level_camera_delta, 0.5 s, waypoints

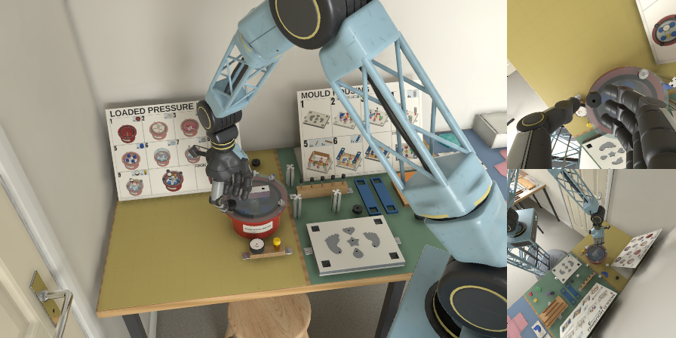R -100 812 864, 1 100 0, 44 0 90, 43, tips 0 -32 176, 30 29 178, 0 34 178, -30 29 178. Camera 974, -3 64 77, 100 4 0

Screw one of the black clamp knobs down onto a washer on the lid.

R503499501499382501498t500499500i500501500m500497500r500502500
